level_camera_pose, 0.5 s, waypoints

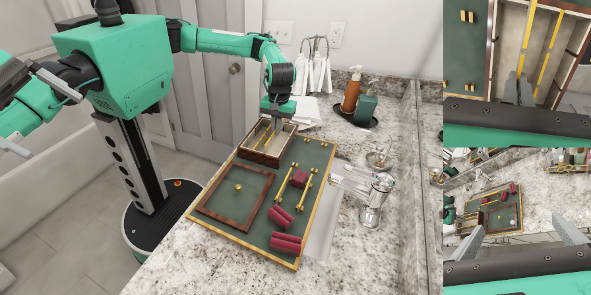R -294 195 328, 75 65 -12, -40 31 -86, 110. L 160 511 705, 0 100 -1, -87 0 50, 4. Base. Camera 599, -4 63 77, 100 7 0
R426549332575565488460531414110 L540628426500600499413500550004 B500500500

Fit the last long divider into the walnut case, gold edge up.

L540632426500600499413500550000
